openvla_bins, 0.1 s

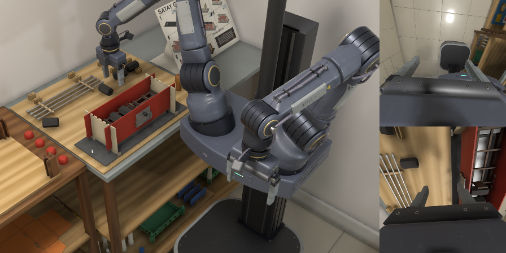R -280 -178 1785, -1 77 64, 76 42 -49, 68. L 153 154 1220, -2 76 65, -77 -42 48, 110. Base. Camera 1178, 2 -76 -64

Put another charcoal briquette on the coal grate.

122 124 138 128 128 128 157 128 129 128 128 128 128 255 128 128 128
